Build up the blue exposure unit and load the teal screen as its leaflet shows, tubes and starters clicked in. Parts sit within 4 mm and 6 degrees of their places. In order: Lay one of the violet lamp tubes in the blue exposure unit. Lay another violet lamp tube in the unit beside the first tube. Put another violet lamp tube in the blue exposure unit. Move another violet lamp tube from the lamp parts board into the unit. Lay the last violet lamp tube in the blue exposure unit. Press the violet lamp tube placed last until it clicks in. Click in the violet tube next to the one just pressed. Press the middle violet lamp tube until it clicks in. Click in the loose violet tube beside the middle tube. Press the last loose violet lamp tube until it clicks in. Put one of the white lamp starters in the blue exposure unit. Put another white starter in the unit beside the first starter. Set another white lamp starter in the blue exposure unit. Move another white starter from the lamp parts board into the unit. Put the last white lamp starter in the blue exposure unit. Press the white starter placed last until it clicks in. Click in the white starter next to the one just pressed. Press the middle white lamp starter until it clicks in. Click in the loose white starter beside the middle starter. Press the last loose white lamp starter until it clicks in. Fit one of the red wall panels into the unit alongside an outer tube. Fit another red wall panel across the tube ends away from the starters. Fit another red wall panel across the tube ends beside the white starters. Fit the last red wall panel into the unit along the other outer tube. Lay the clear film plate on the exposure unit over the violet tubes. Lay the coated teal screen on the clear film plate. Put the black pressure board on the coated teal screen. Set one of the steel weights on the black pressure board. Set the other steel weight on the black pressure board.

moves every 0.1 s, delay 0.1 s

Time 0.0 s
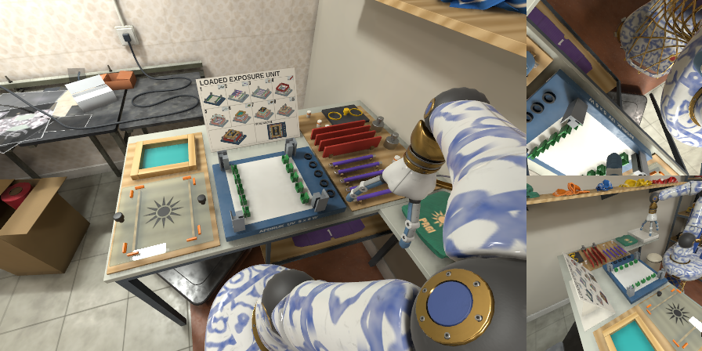C548 R572612322500600501418500443142t500418647i571541647m429541647e532538252 E464548

hold
E511502
E536506
E568511
E593515
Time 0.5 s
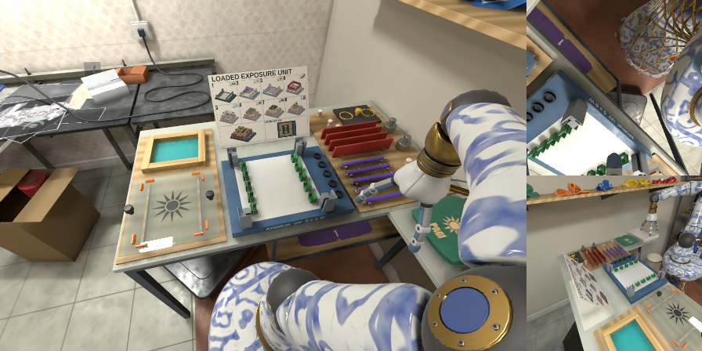C549 R579611316500600501413500450142t500418647i571541647m429541647e534537250 E469549

E600516
E584514
E553509
hold
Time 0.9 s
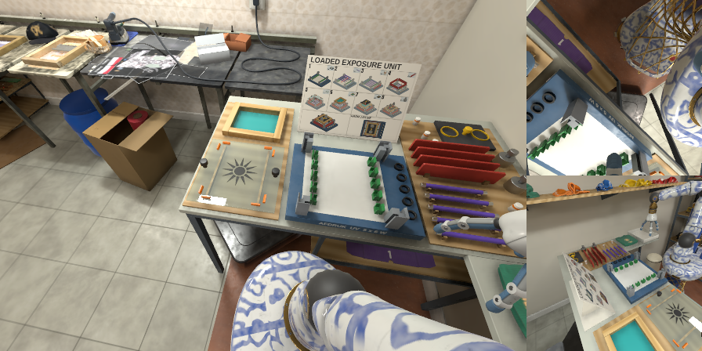C553 R606610280500600501401500487142t500418647i571541647m429541647e539536236 E492552

hold
hold
hold
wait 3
R500505500e500505500
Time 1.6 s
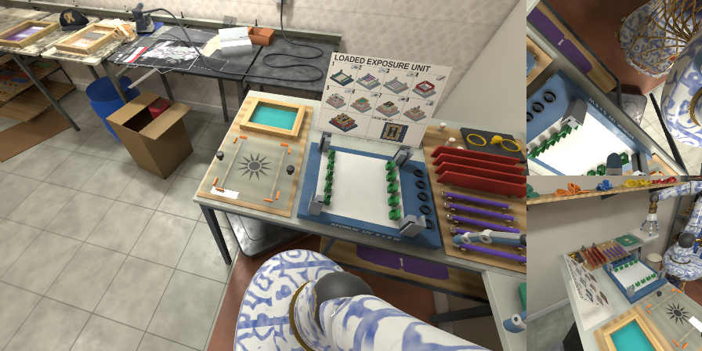C554 R609610274500600501400500493142t500418647i571541647m429541647e539536233 E495553

R500512500e500512500
R500519500e500518500
R500524500e500520500
R500525500e501521500
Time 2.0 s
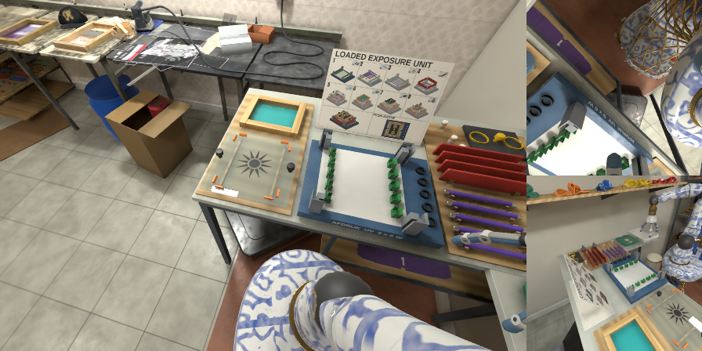C554 R609611274500600501400500493142t500418647i571541647m429541647e539536234 E495553

R500521500e500520500
R500519500e500520500
R500519500e500520500
R500520500e500520500
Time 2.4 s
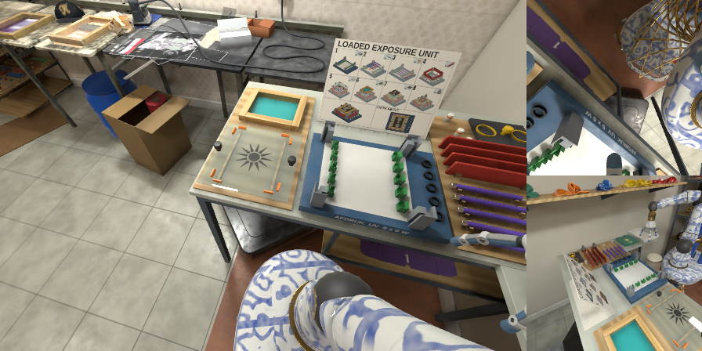C554 R609612274500600501400500493142t500418647i571541647m429541647e539536234 E495553

R500519500e500520500
R500518500e500520500
R500514501e499520499
R500507501e499514499
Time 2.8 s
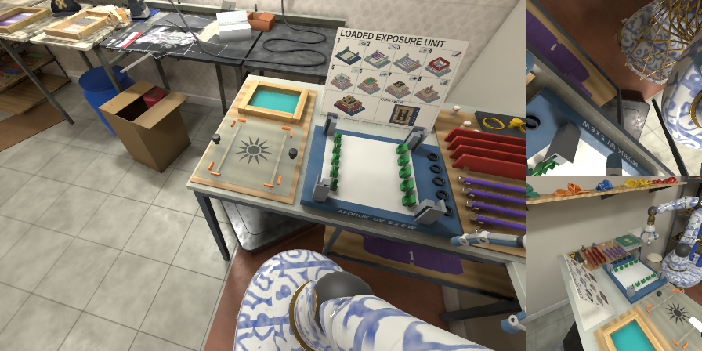C554 R609611274500600501400500493142t500418647i571541647m429541647e539536234 E495553

R500501500e499505500
hold
hold
hold
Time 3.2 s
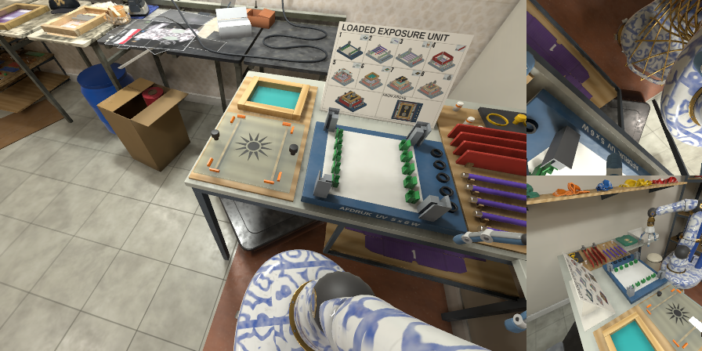C554 R609609274500600501400500493142t500418647i571541647m429541647e539536234 E495553

R498501502500494500500t500502500i499499500m501499500e498498502
R496501504500488500500t500507500i494497500m506497500e497498504
R494500505500484500500t500512500i490494500m510494500e497499502
R494500505500482500500t500511500i490495500m510495500e498500500
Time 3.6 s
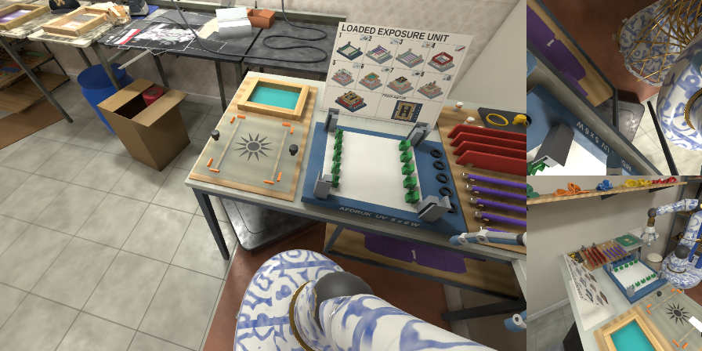C554 R608610274500600501401500484142t500421647i568539647m432539647e538536234 E495553

R494500505500481500500t500508499i491495499m509495499e498500499
R494500506500481500500t500506500i491495500m509495500e498500500
R495500504500486500500t500505500i491494500m509494500e500501498
R498500502500494500500t500506500i490494500m510494500e501502497
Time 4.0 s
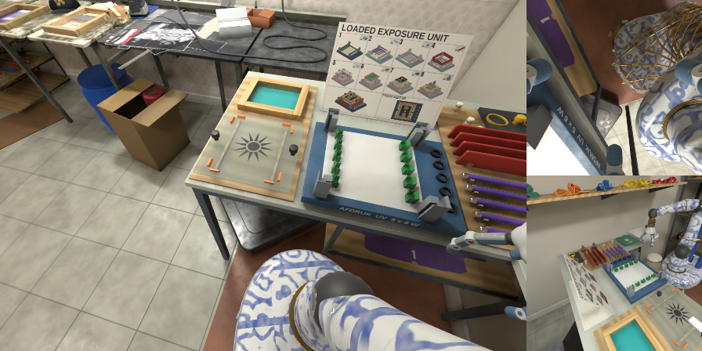C554 R605610277500600501410501457114t500434647i556532647m444532647e537536234 E495553

Rt500507500i490494500m510494500
Rt500508500i490494500m510494500
Rt500508500i490494500m510494500
Rt500508500i490494500m510494500
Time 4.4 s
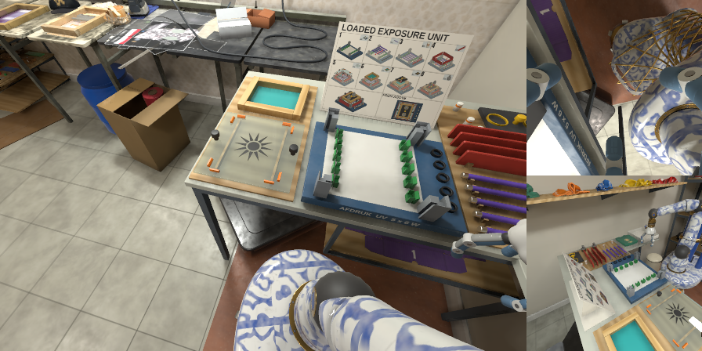C554 R605610277500600500412501452090t500442647i544525647m456525647e537536233 E495553

Rt500508500i489494500m511494500
Rt500508500i490494500m510494500
Rt500511500i495497500m505497500
Rt500512500i496498500m504498500
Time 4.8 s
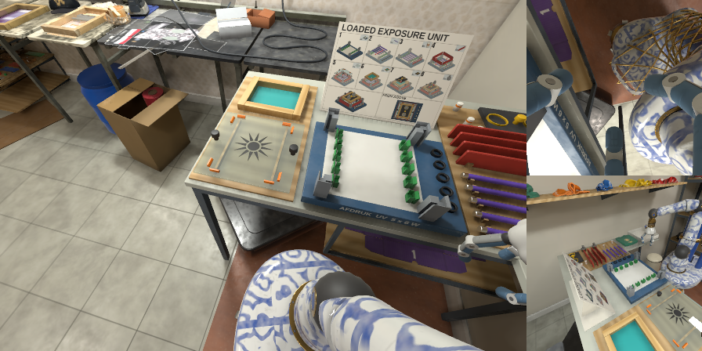C554 R605610277500600501412501452065t500452647i532518647m468518647e537536233 E495553

Rt500512500
Rt500508498i487493496m513493496
Rt500501500i499499500m501499500
R498500501500502500500t500502500i502501500m498501500
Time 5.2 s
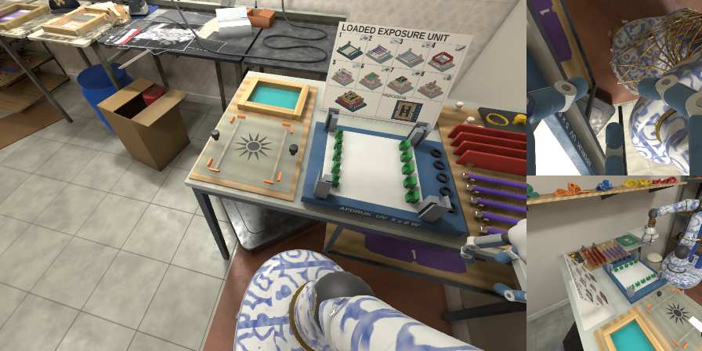C554 R605610277500600501412501452047t500466646i526515646m474515646e537536233 E495553

R494500505500507500500
R491500509500513500500
R488500511500516501500e496499501
R486501512500518501500e497500499
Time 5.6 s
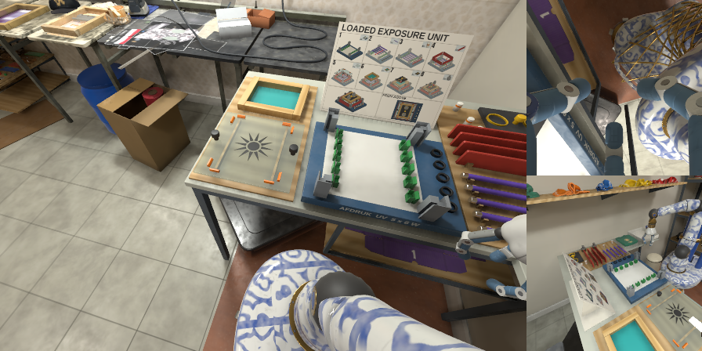C554 R602610279501600501408501462048t500468646i528516646m472516646e536536234 E495553

R487500512500519500500e497500499
R486500512500519500500
R486500512500519500500
R486500513500519500500
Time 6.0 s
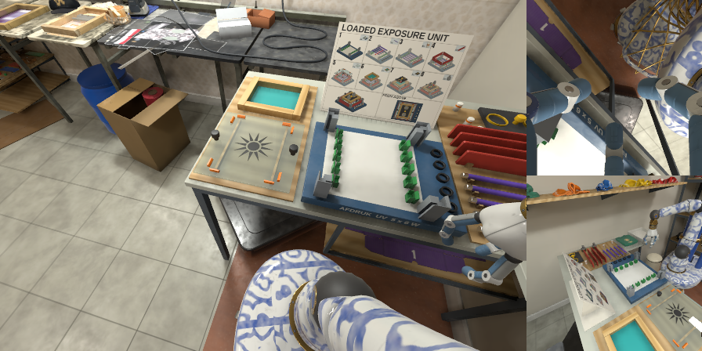C554 R596610285500600500401501489048t500468646i528516646m472516646e534536234 E495553

R486501513500519501500
R486501512500519501500
R487500512500519500500
R486500513500519500500
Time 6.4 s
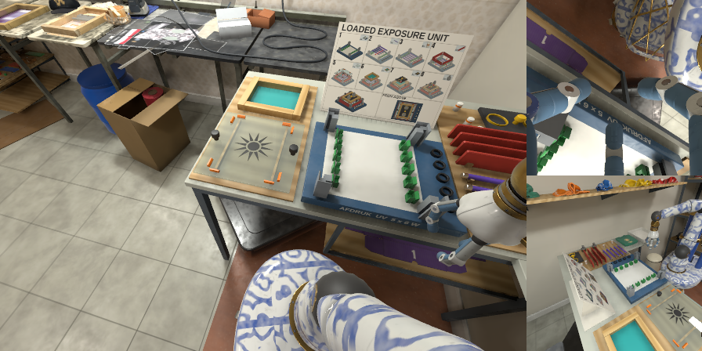C554 R590610290500600500402500518048t500468646i528516646m472516646e532535236 E495553

R486500512500519501500
R486500512501519501500
R487500512500519500500
R487500513500519500500
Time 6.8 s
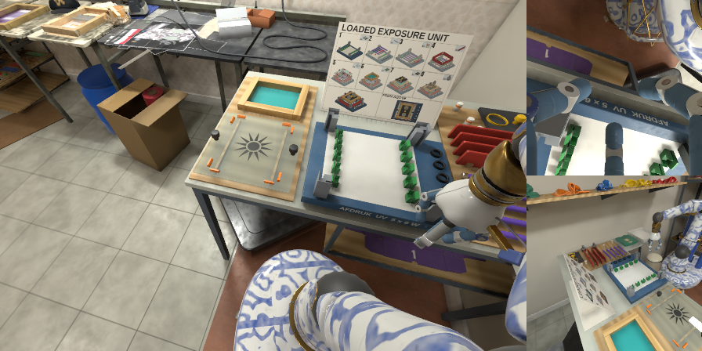C554 R584610296500600500411500546048t500468646i528516646m472516646e529534238 E495553

R486500513500519500500
R486500512500519500500
R486500512500519501500
R487500512500519501500e494499507
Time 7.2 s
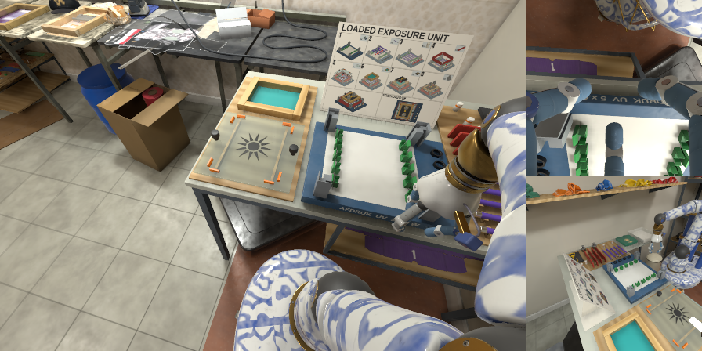C554 R579610302501600500428501570048t500468646i528516646m472516646e528534240 E495553

R486500512500519500500e494499507
R486500513500519500500e496499506
R487500513501519500500e497498505
R487500512500519500500
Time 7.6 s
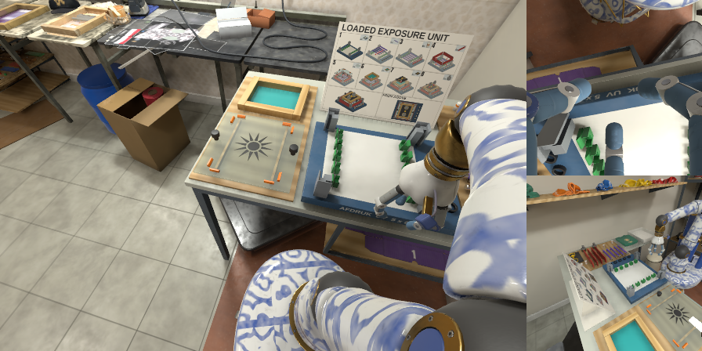C554 R573609307501600500451501587048t500468646i528516646m472516646e526533243 E495553

R486500512500519501500
R487500512500518501500
R487500511500517500500
R490500509500514500500
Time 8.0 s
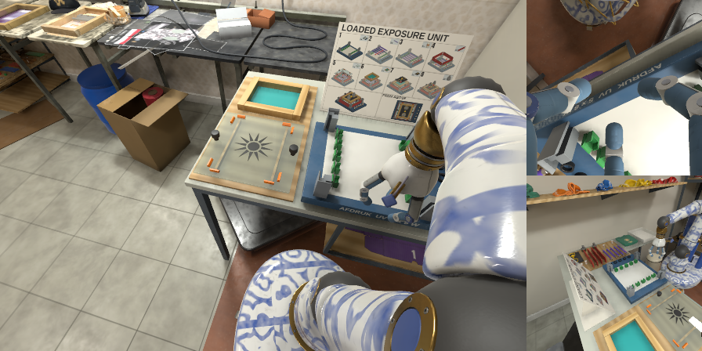C554 R567610313500600500478500598048t500468646i528516646m472516646e525533246 E495553

R495500505
R499500501501502500500
hold
R500499500
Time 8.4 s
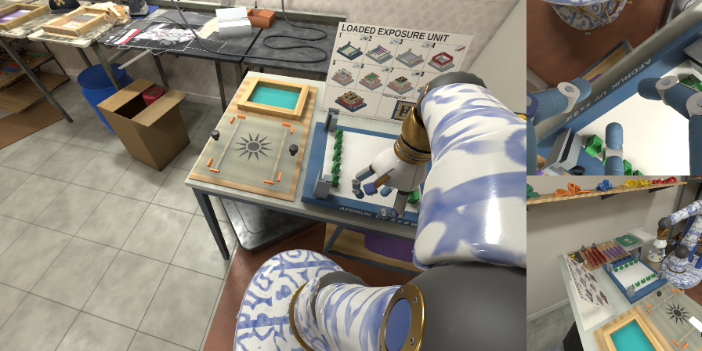C554 R564610315501600500491500600048t500468646i528516646m472516646e525533247 E495553

B500499499
B501493496
B502484491
B503474485
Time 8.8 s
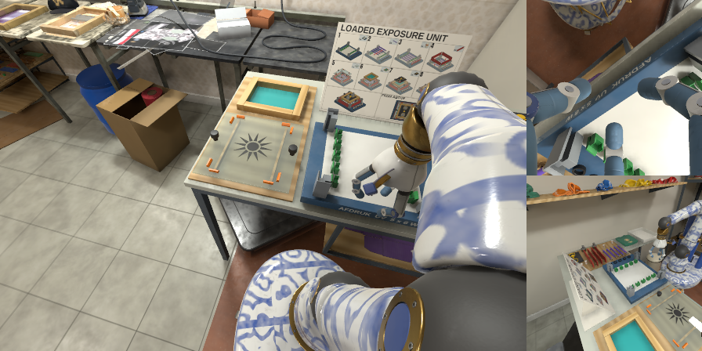C553 R564609315501600501491499600048t500468646i528516646m472516646e525533247 E495553

B504465479
B505457475
B505450471
B506445467
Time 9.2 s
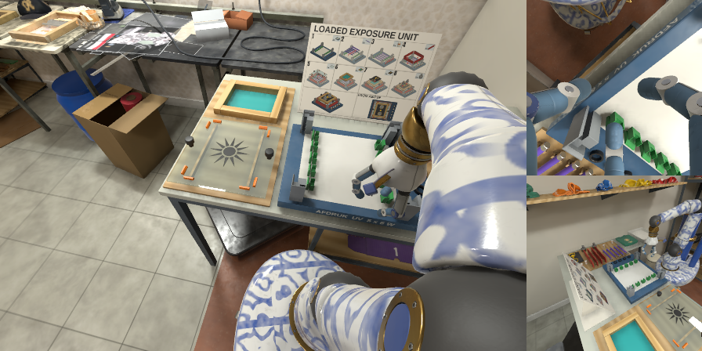C554 R564609315501600501491499600048t500468646i528516646m472516646e525533246 E495553

B506441465
R500500500 B506439464
B506439464
B506440465
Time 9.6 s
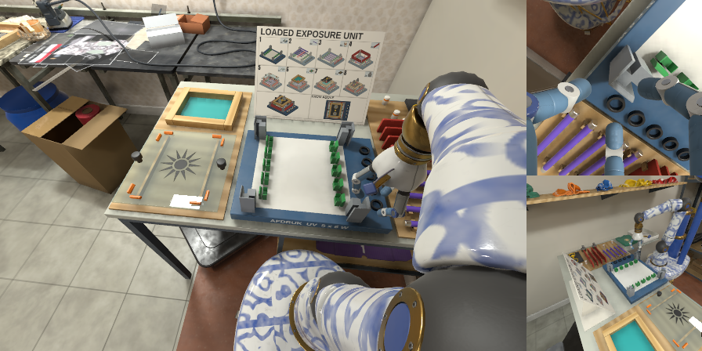C554 R564610315501600501491500600048t500468646i528516646m472516646e525533246 E495553

B506443467
B505447469
B505454472
B504460476
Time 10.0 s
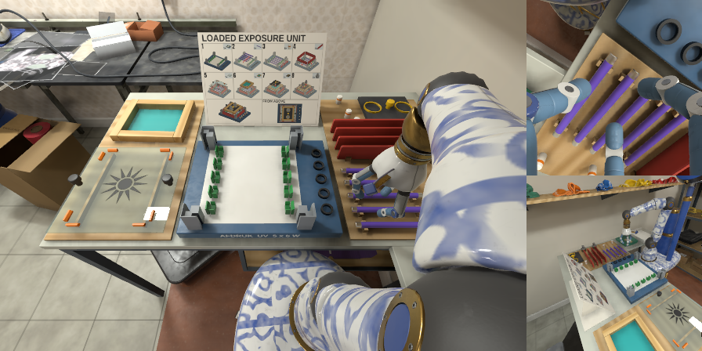C554 R564610315501600500491500600048t500468646i528516646m472516646e524533246 E495553

B503469481
B503478487
B502488493
hold
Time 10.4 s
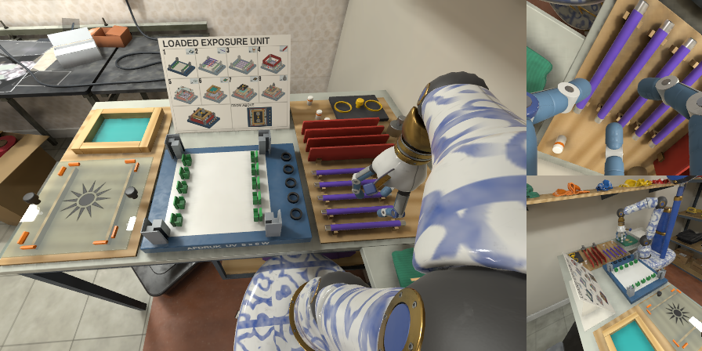C554 R564610315501600501491499600048t500468646i528516646m472516646e524533247 E495553

hold
hold
hold
hold
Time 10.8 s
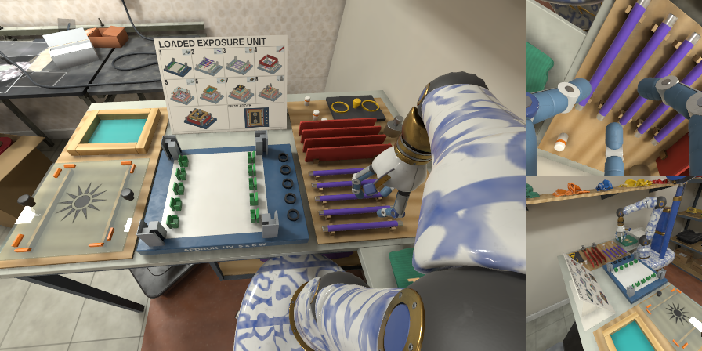C554 R564610315501600501491500600048t500468646i528516646m472516646e525533246 E495553

hold
R502510499t500501500i498499500m502499500
R503522498500501500500t500508498i489494497m511494497
R503530498t500503499i496498499m504498499
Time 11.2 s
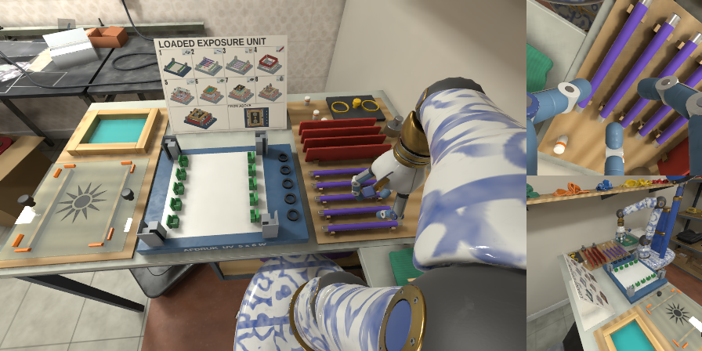C554 R565613315501600500491500600046t500469646i527516646m473516646e525533247 E495553

R503533498500501500500t500499501i502501501m498501501
R503531498500501500500
R503525498500501500500
R502514499t500499500
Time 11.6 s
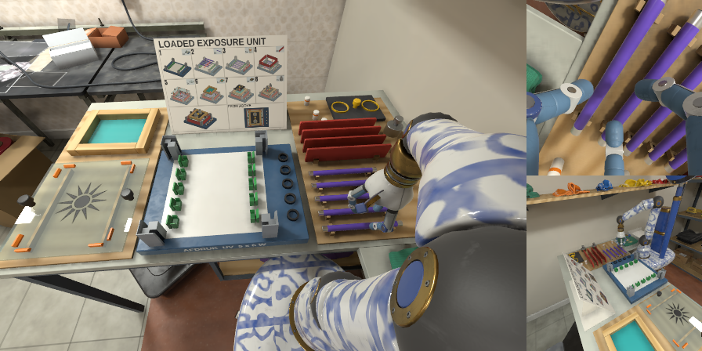C554 R566626314500600500493500600044t500470647i526515647m474515647e527531251 E495553

hold
hold
hold
R499508500t500503500i497498500m503498500
R498517500t500508500i492496500m508496500
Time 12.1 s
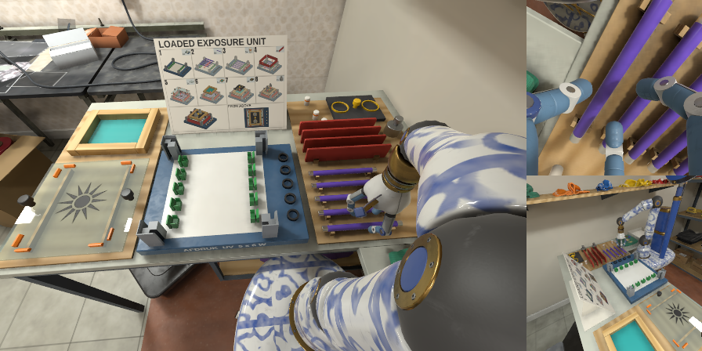C554 R566629314500600500493500600046t500469647i527515647m473515647e528531252 E495553

R498520500t500512500i489494500m511494500
R499518500500501501500t500512500i490494500m510494500
R499511499t500512496i485491493m515491493
R500503500500500500500t500501500i498499500m502499500
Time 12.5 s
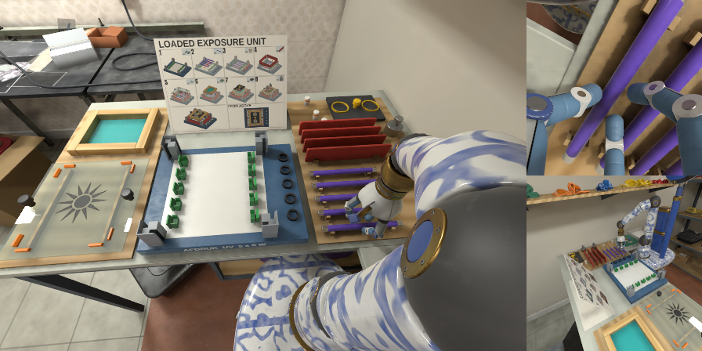C554 R565636314500600500493500600024t500480647i517510647m483510647e531531257 E495553

Rt500508497i494495497m507495497
Rt500519491i481488488m519488488
Rt500530482i469481474m531481474
hold
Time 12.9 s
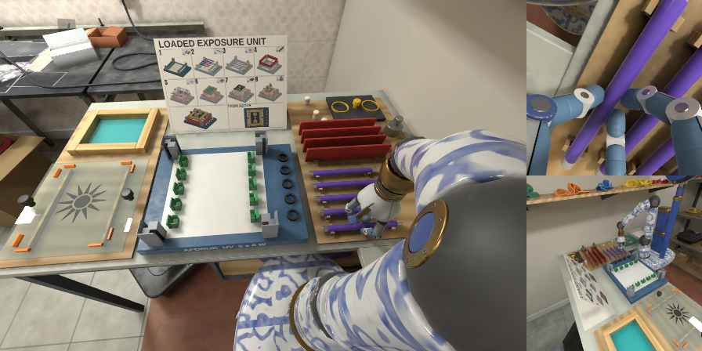C554 R565637314500600500493500600012t500482647i509508644m491508644e531530257 E495553

Rt500525485i480485483m519485483
R500497501t500522488i484486486m516486486
R499483501t500520489i486487488m514487488
R497468503t500519490i487488489m513488489
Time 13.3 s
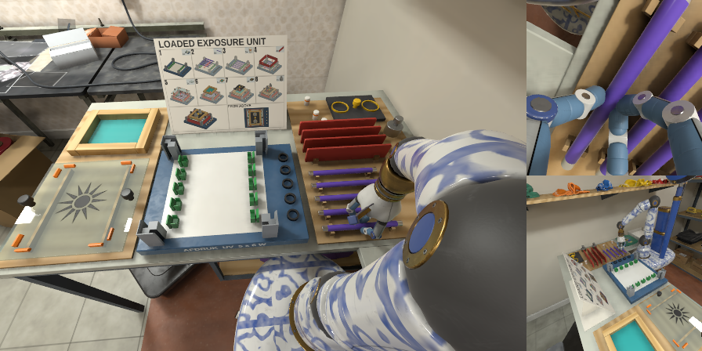C554 R565637314500600500493500600008t500483646i505508643m495507642e531530257 E495553

R484465508t500518491i488488490m512488490
R470470515i488489491m512489491
R459482521t500517491m511489491
R453493523i489489491
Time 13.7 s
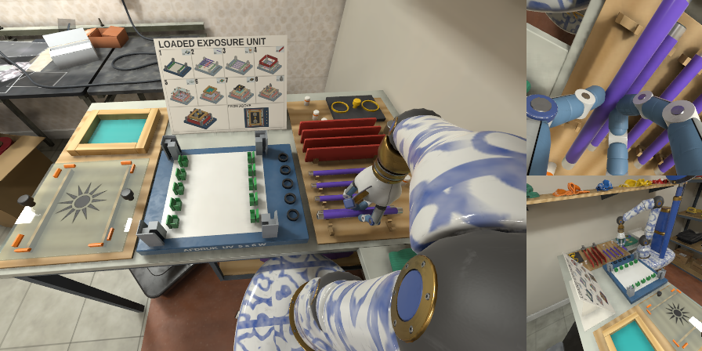C554 R559623318500600500494500600008t500483646i506508643m495508643e527532250 E495553

R451499524t500516492i489490492m510490492
R451499524i490490492
R450499525500500501500
R450499524
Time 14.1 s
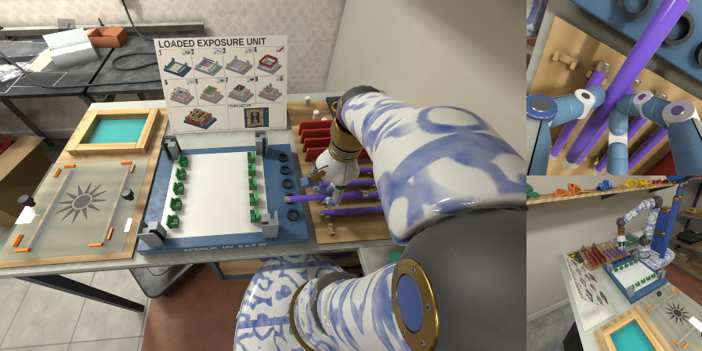C554 R538621329501600500494500600008t500482646i506508643m495508643e528531254 E495553

R451499524
R451499524500500501500m509490492
R450499525
R451499524
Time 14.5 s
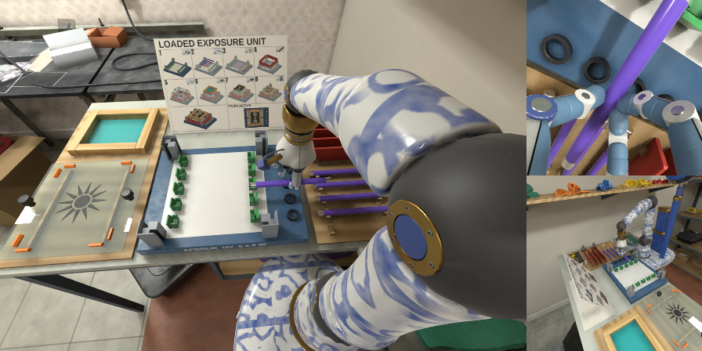C554 R517621340501600500494500600008t500482646i506508643m494508643e531530266 E495553

R451499524
R451499524500499501500m510490492
R451499525e498511545
R451499525500500501500e495514546
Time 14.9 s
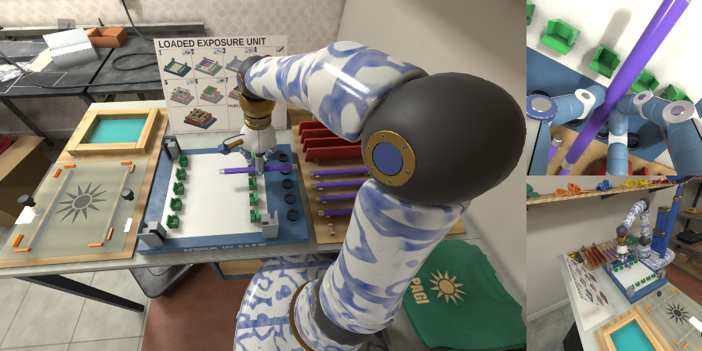C554 R496620351501600500493500600008t500483646i506508643m494508643e532532284 E495553

R451499525
R453501523
R460509520
R470515515
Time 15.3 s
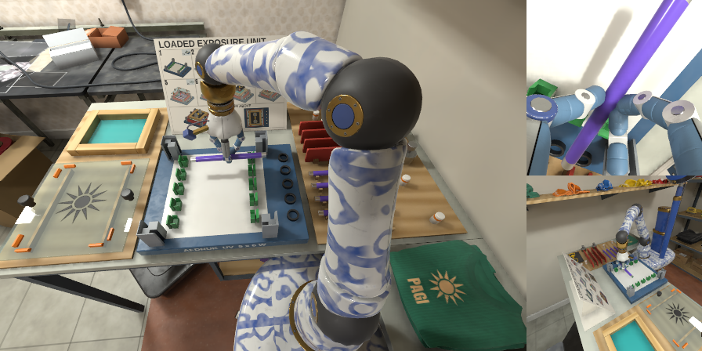C554 R475620362501600499493501600008t500483646i506508643m494508643e527540303 E495553

R484511508
hold
R500500500
hold
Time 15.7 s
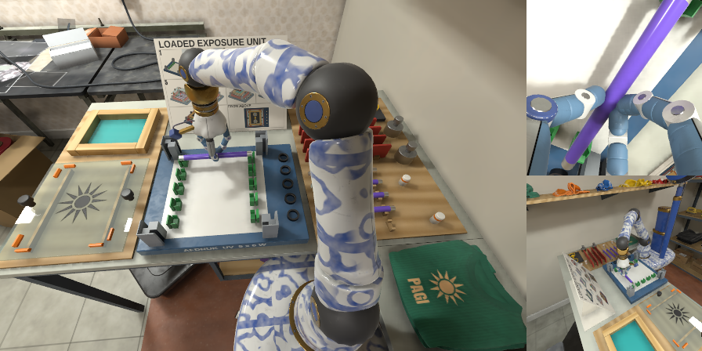C554 R467624366500600500493500600008t500483646i506508643m494508643e523545310 E495553

R500500501
R500503505502501500500
R499507508503501499500
R499510506
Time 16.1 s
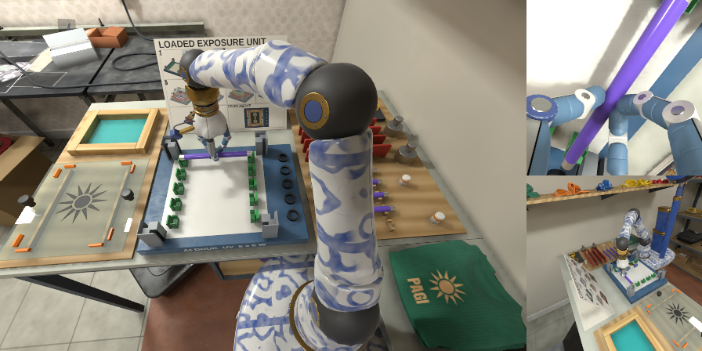C554 R467625368500600502494498600008t500483646i506508643m494508643e522545311 E495553

R500510502
R500508500
R500506500
R500504500
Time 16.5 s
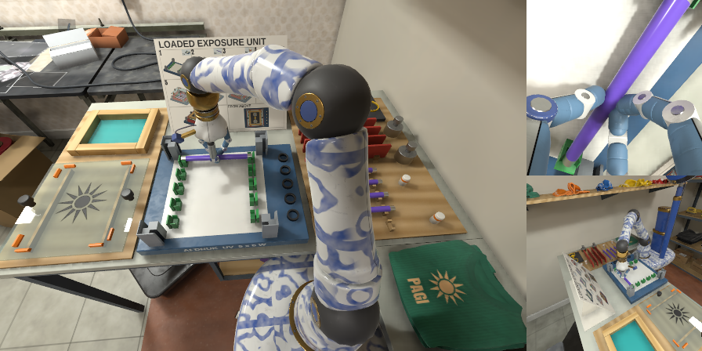C554 R467629369501600503494497600008t500482646i506507643m494508643e522546312 E495553

hold
Rt500517492i489490492
Rm511490492
hold
Rt500510494i496494496m504494496
Rt500497499i510502502m490502502
R500501500t500488500i520508504m480508504
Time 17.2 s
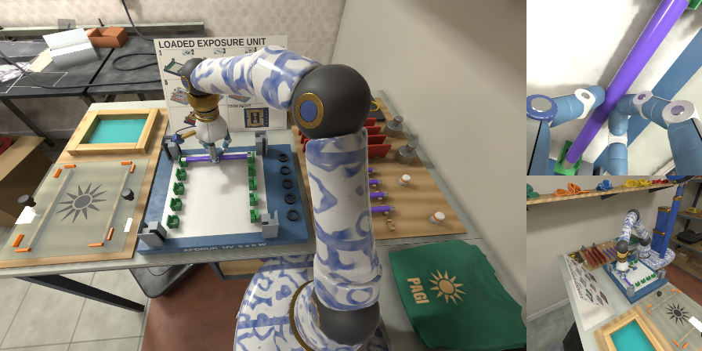C554 R467629369501600503494497600009t500482646i506507643m494508643e521546312 E495553

R500500500t500487500i522509504m478509504
Rt500490501m484507503
Rt500496501i506503501m494503501
R500498500m499500500
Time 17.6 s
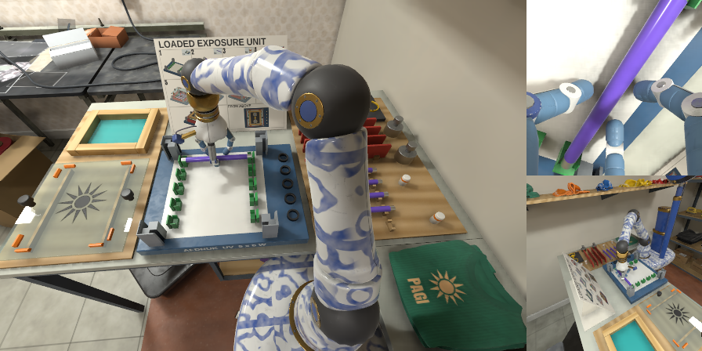C554 R467629369501600503494497600045t500469646i526515646m474515646e521546312 E495553

R501493499t500501500
R506481498
R514473495
R530480489
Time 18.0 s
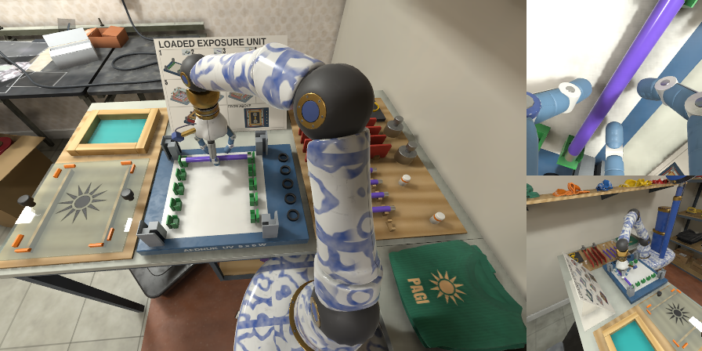C554 R468625368501600503494497600047t500469647i527516647m473516646e522545310 E495553

R543492484
R549500481
R550504481499500500500
R550505481
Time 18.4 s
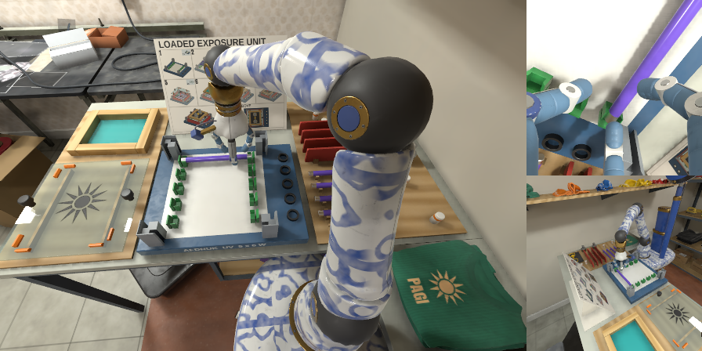C554 R484620362501600503494497600047t500469647i527516647m473516646e530537297 E495553

R550505481
R550505481
R550505482
R550505481
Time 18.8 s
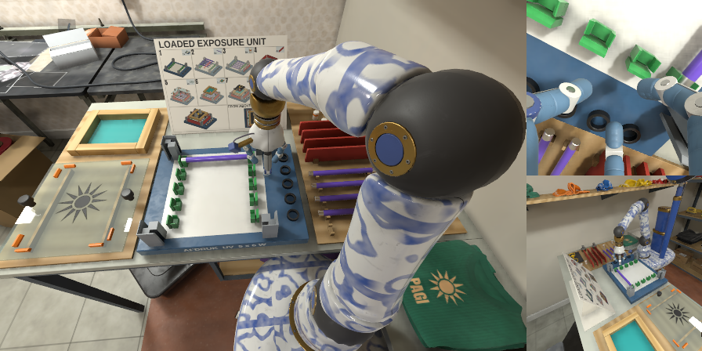C554 R506623353500600502494498600047t500469647i527516647m473516646e533532281 E495553

R550505481
R551505481499499500500
R550505482
R550505482
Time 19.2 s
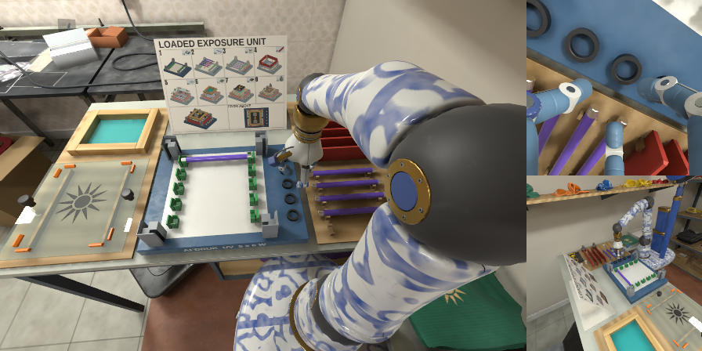C554 R528625344500600502493498600047t500469647i527516647m473516646e532530270 E495553

R551505481
R551505481
R550505482
R545505484
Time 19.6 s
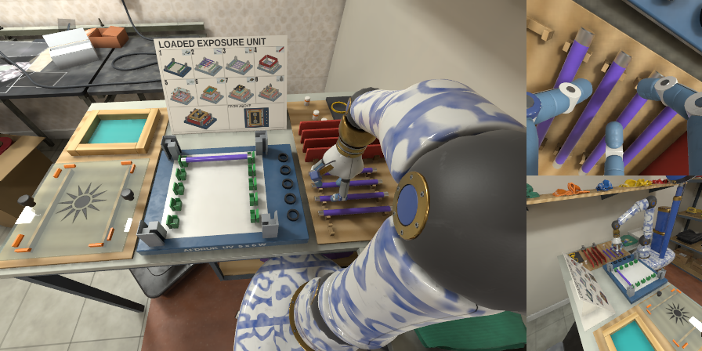C554 R550628335499600501493499600047t500469647i527516647m473516646e532530265 E495553

R538504486
R522502492
R508500498
hold
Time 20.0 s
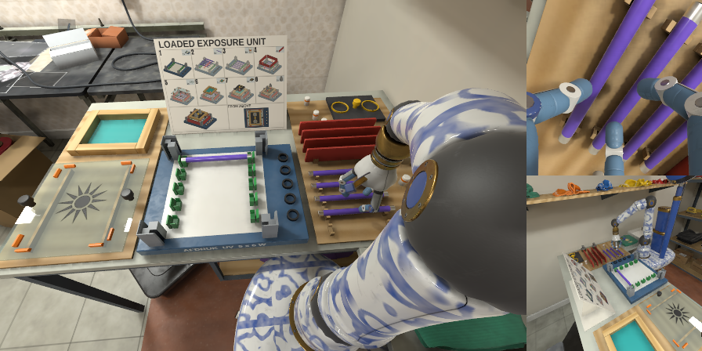C554 R565629329499600501493499600047t500469647i527516647m473516646e533530265 E495553

hold
R499509497t500503500i497498500m502499500
R498518494t500509500i492495500m507496500
R498520493t500512500i489494500m510494500
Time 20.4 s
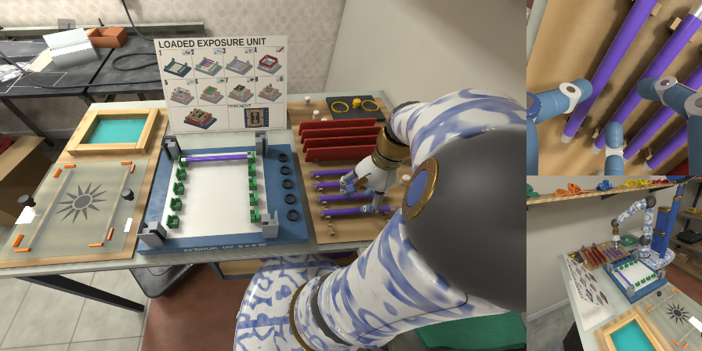C554 R565631328500600500493500600045t500470647i527516647m473515646e534530265 E495553

R498517494t500511500i489494500m510494500
R499510496t500505500i495497500m504498500
Rt500499499i496497499m505497500
Rt500510495i490494494m510494495
